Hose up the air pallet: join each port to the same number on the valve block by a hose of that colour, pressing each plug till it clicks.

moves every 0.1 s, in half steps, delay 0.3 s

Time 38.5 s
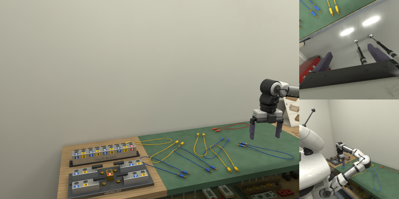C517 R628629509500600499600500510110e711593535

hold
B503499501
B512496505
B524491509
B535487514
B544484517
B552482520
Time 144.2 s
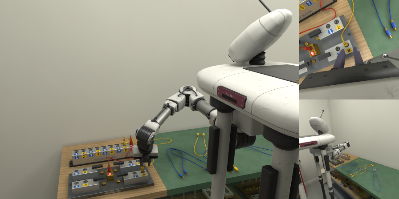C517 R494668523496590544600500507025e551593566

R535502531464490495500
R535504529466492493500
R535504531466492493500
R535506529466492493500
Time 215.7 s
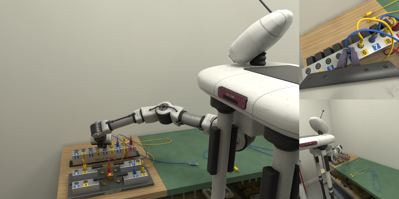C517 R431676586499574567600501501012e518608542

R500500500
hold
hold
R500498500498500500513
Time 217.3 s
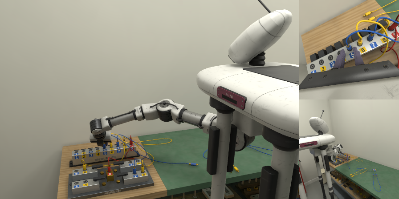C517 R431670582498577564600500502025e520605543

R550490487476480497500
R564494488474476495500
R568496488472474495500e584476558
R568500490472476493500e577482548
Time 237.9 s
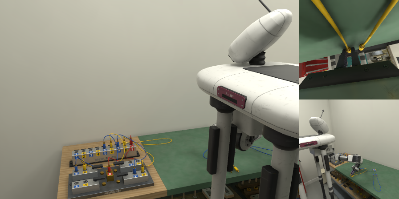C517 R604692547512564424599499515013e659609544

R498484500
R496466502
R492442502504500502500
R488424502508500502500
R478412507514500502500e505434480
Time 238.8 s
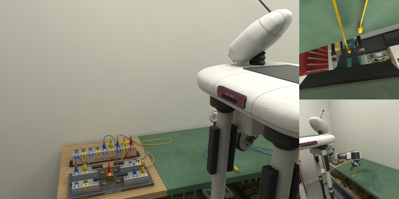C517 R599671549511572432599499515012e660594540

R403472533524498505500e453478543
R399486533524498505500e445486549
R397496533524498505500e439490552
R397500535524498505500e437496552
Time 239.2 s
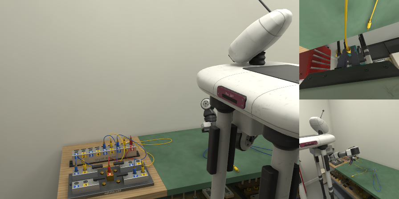C517 R584661554510582444599499517012e655587543

R397500535524498505500e439520554
R397500535524500505500e439522550
R397502535524500505500e429506544
R397500535526498505500e421492538
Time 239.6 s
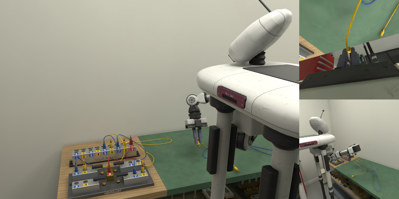C517 R559659562508592462598499519012e638587558

R397500535526498505500e421486532
R397500535526498507500e417488528
R397502535526498507500e415490524
R395502531526498505500e413494520
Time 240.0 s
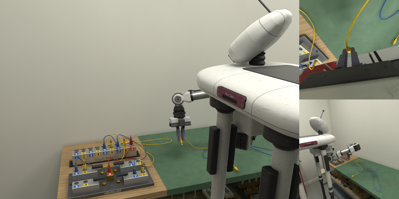C517 R536659569505598479598499519012e621586566

R395500527524498505500e413518522
R394500519524498505500e414522518
R394502515526498505500e408504508
R394500507526498505500e406494501
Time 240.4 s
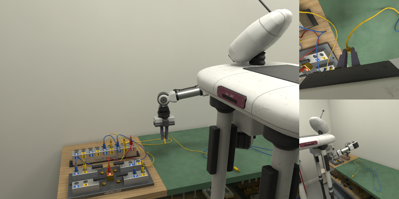C517 R516660575502600496598499521012e606585570

R394500501524498507500e406494495
R394500493524498507500e404496489
R396502489526498505500e401500483
R396500485526498505500e401502477
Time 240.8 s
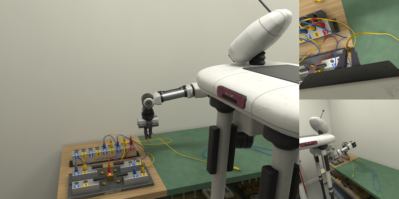C517 R493659577498599513598499522012e586587573

R396500485524496505500e403502471
R398500485524496507500e405502465
R398502485524498507500e405508459
R396502489526498507500e405516455
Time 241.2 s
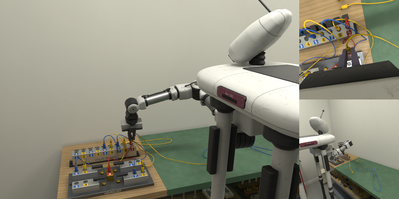C517 R470659574493595531597499523012e565587569

R394502497526498507500e407520448
R396502511524498507500e413526446
R403502527524498505500e423536446
R419506544522498505500e435536452
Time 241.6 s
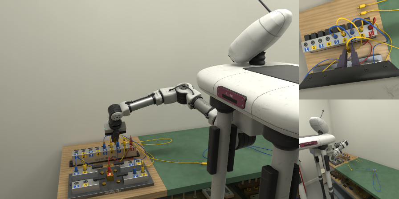C517 R447660571488587547597500525012e544589560

R435512554520498505500
R455520549514498504500
R473530535
R489528522
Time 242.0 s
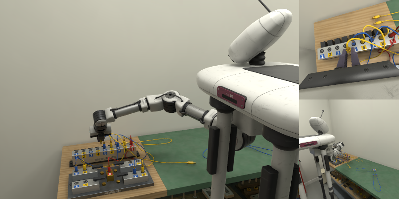C517 R426661579484577561597500526012e524597546

R498522510
R500512504
hold
hold
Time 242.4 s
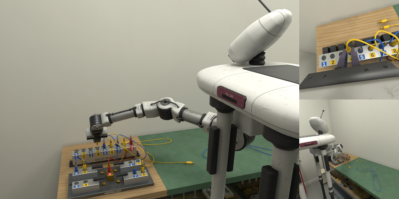C517 R422666583483576563596500527012e520603544

hold
R502502500
R500506500
R500508500
R500510500
R500510500
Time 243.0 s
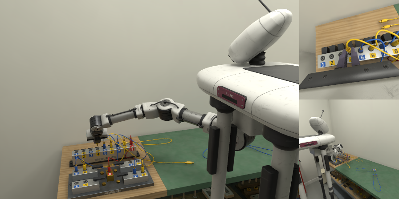C517 R422667583483576563596500527012e520604544

R500510500
R500510500500500498500
R500510500
R500510500
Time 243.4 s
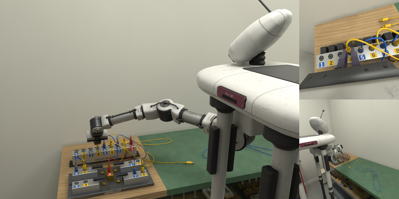C517 R422669584483576563596500527012e520605544

R500510500
R500510500
R500510500
R500510500
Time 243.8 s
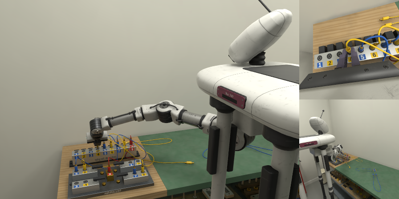C517 R422671583484576563596499527012e519607543

R500514500
R500518502
R502518502
R502520502
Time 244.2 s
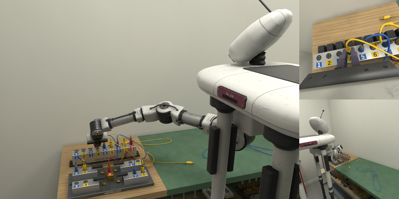C517 R422673583483575563596499527012e519608543

R502520502e500504498
R502524502e496506496
R500528502
R502532502
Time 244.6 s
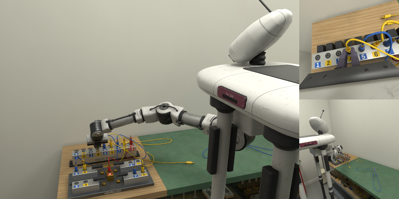C517 R422674583483575564596499527012e519609543

R502534502
R502528502
hold
R502526502
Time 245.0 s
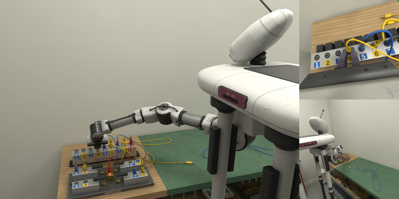C517 R421676583483575564596499527012e519609542

R502522502
R502518502
R502512502
R502508502
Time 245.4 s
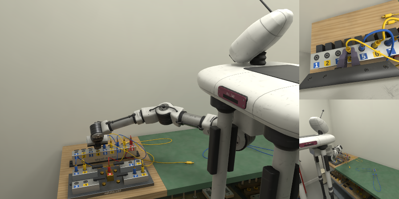C517 R421676583483574564596499527012e519609542

R502502502
R502500502
R502498502
hold
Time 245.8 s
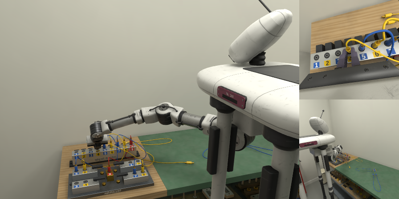C517 R421676583483575564596499527012e519609543

hold
R502498502500500500513
hold
hold
hold
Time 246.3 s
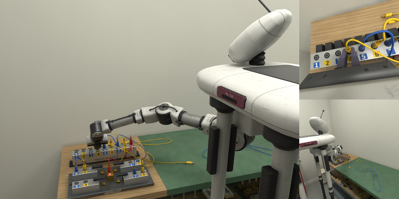C517 R421676583483576563596499527012e519609543

hold
R500500498
R500494494
R502482486
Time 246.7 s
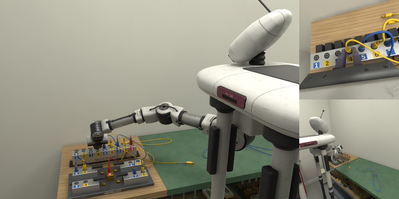C517 R422675584483576563596499527025e519609543

R505468478498500502500
R509458470498496502500e514458514
R513458470498494500500
R517468474496492498500
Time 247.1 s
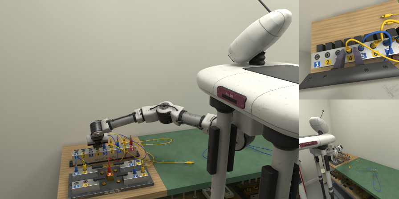C517 R422673582483576563596499527025e520606544

R532480481494486498500
R554488487492480496500
R576492488488476494500e580458558
R588496488484474490500e594460558
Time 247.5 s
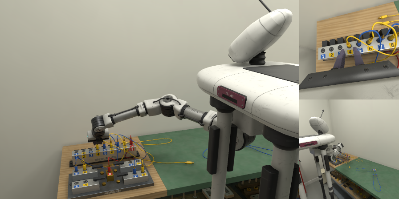C517 R425665576480577561595500531025e524599547

R592500488482472488500e597468553
R590502490480472487500e593478546
R586502492478474485500e585484536
R580504492478476485500
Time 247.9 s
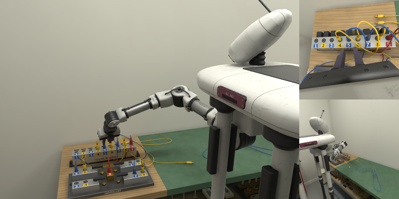C517 R442663572473583548587500549025e546589562

R576504492478476483500
R574504494477476481500
R572504494479478479500e548504515
R568506492479480477500e536502509
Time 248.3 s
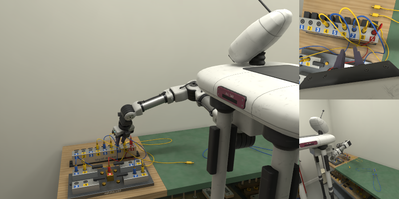C517 R459663571474591532577500563025e560587567

R566504494479480475500e528504507
R564506494479480475500
R560506494481480474500
R558506494481482474500
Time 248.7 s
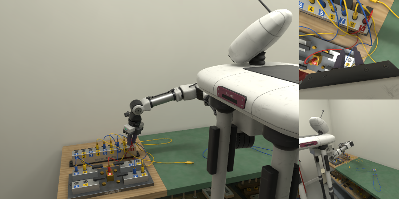C517 R474664569485598514565500576025e571587571

R556504492483482472500
R556506494485484470500e494504500
R554506495485484470500e490500498
R552506495485484470500
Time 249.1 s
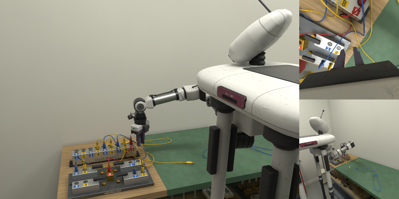C517 R489665567505600497552500585025e575591573

R552506495487484470500
R550506493487484470500
R550506495487486468500
R548508495489486468500e476506497
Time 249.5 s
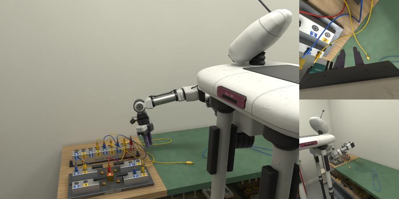C517 R500666566524596489542500591025e574591572

R546510495491484468500e472498493
R544508495491486468500e468488489
R546510495491486466500e470496491
R550514495493486466500e472502493
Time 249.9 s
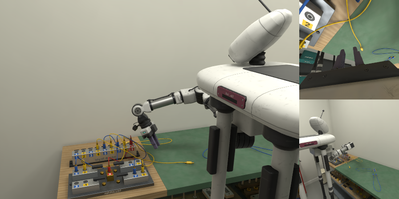C517 R510667565547587484531500595025e570593572

R550522493495488472500e480496493
R546526493498492482500e490492494
R540526493498496490500e502498500
R526520497
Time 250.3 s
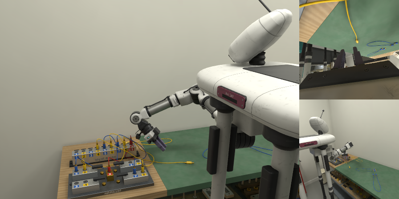C517 R521670564569571486521500598025e564592570

R514512500
hold
hold
hold
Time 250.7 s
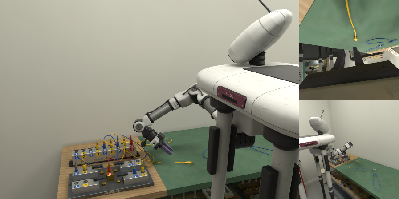C517 R529675563575564487517500599025e563592570

R510506502
R524512505
R538518507500496500500
R548524511500494500500
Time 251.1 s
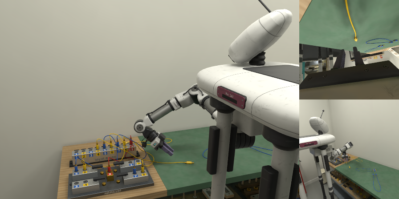C517 R530675563575565487517500599025e564592570

R558528512500492500500e538500509
R566532514500492500500e538498507
R562534514500492498500e536502507
R550534511500494498500e530510507
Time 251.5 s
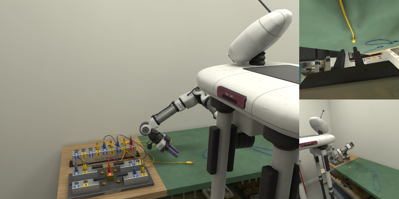C517 R539680565576565490514500599025e570593572

R534532507500496500500e518512506
R524532503e510512504
R512524502
R506516500
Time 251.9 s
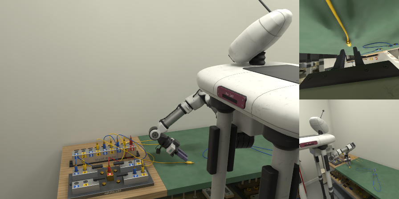C517 R552688567576564493509500600025e578594574

R502510500
R502506500
hold
R500502500
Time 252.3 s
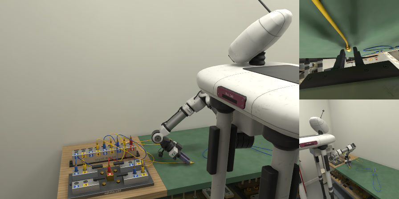C517 R554692567576564494508500600025e578596574

R500500500500500500474
R500500500
hold
hold
hold
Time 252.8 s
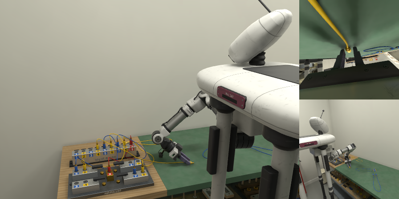C517 R554693567576564494508500600025e579597574

hold
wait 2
R500486500
R500468500
R500446498500502506500
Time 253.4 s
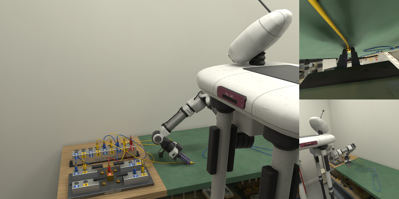C517 R554693567576564494508500600012e579597574

R498430498500506512500e534438487
R494418498503510520500e554432483
R490414494503514528500e584454486
R486414492505516532500e588464484
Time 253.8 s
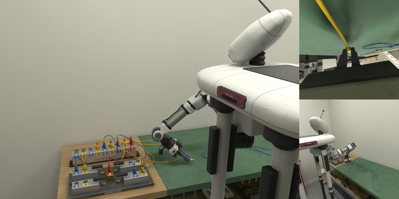C517 R554684567574567493509500600012e583588573

R480416491505518532500e582478484
R470418487505518530500e570486484
R466418487507518530500e562500488
R462416485509518532500e552496487
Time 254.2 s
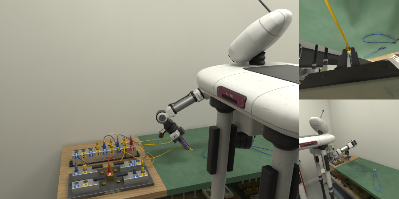C517 R552668566560579490518499598012e597580570

R457418481509518532500e540498489
R451418477511520530500e526502493
R447418477511520530500e516496494
R445418477511518528500e506502500
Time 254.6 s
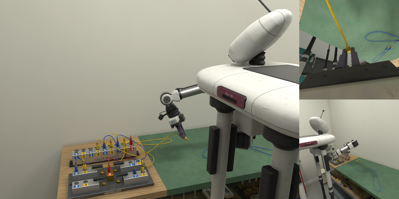C517 R545649563538592488531500595012e611578567

R443416478513520528500e498496498
R441414476515520528500e492480492
R441412474515520526500e480484499
R439412474515520526500e470486503
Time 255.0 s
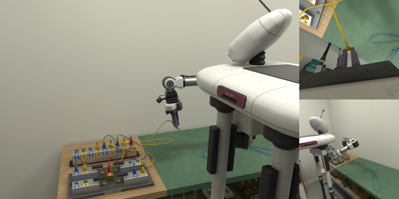C517 R533631559515599493544500590012e615577565

R437416474515520524500e458488505
R433422470517520522500e446478501
R425430466517520520500e430480502
R417448460517520520500e414486502
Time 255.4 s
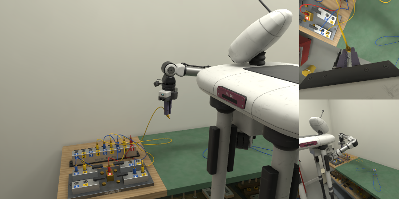C517 R519610553493600505559500581012e608573565

R409470456514520518500e406488499
R407492454514520516500e402490495
R409512454516520514500e398500493
R413534456516520514500e394518493
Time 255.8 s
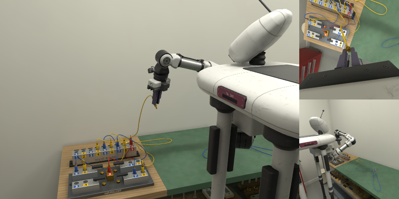C517 R505597546482597518570500572012e595570565

R417548456514520512500e402514485
R419554458514518510500e407504474
R421554458514518510500e399520473
R423556458512520508500e399528469
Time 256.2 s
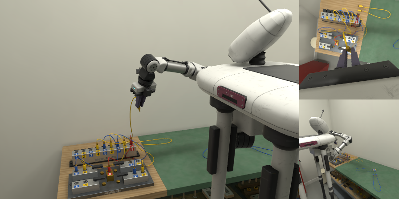C517 R485599536476592532580500560012e572570564

R423560460512520508500e405518457
R423558460512518506500e409514448
R423556458510518506500e410518442
R423560460510518504500e412526436
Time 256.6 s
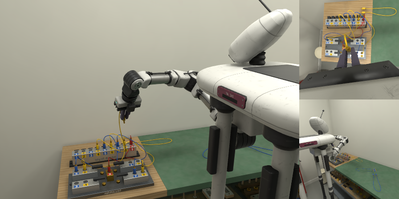C517 R467611527476586545588500547012e550573557

R425562464510518504500e416534434
R429568468508520504500e424530430
R433574470506520502500e432534428
R437578476506518502500e436548432
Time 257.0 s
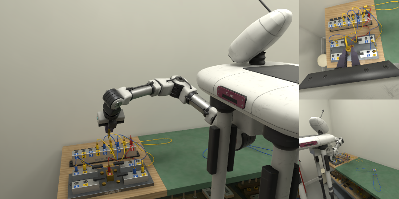C517 R448624517481581556595500532012e526579541

R441586482506518502500e442560436
R448592487504518500500e448566437
R456596491502518500500e456572441
R464592497502516500500e467568447
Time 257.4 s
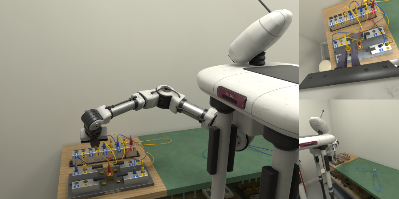C517 R434640510489577562599500517012e511589525

R472586503502512500500e475560455
R480570505500508500500e485546468
R486556506e491534480
R490540504
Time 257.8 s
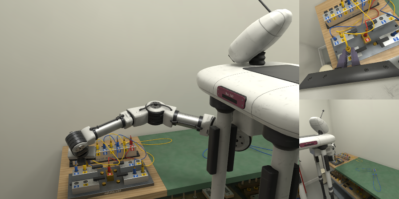C517 R425657508497576565600500505012e505600515

R494524502500500500500
R496512502
hold
hold
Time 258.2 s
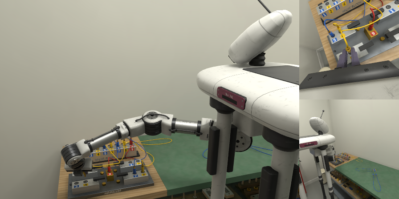C517 R422670509499576565600500501012e502609509

hold
R502502500
R502504500
R500508502
R500510502498500500500
